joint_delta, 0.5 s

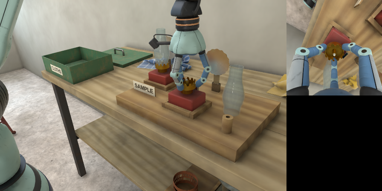R joints 13 14 96 3 59 -26, 459 -101 116, 0 0 -100, 98 22 0, 45, tips 0 -30 146, 27 16 146, -26 15 146. Torso joints 144. Base. Camera 47 -516 370, 48 76 -44, 82 -56 -8

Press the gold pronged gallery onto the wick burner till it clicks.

R500498499500504500485t500525489i471480483m530482482 B500500500
